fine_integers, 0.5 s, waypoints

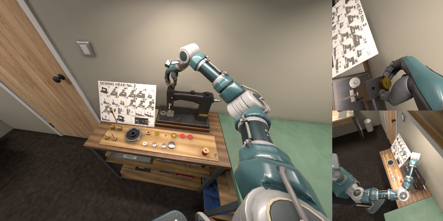R 683 -274 299, -1 -1 -100, 97 25 -1, 32, tips 15 23 124, 24 70 126, 6 70 125, -9 40 63, -22 40 56. Base. Head -21 44. Camera 131 -34 654, 68 -25 -69, -35 -94 0
68333,-27442,29916,-19184,-24814,235,3208,1473,2314,12434,2385,7020,12566,637,7024,12543,-943,3969,6261,-2192,3989,5641,0,0,0,-3602,7619

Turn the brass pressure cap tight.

68426,-27451,29824,-6893,-30650,170,2142,1478,2864,12435,2384,6378,12567,637,6495,12544,-992,4016,6520,-2142,3941,5884,8,4,3,-3600,7619
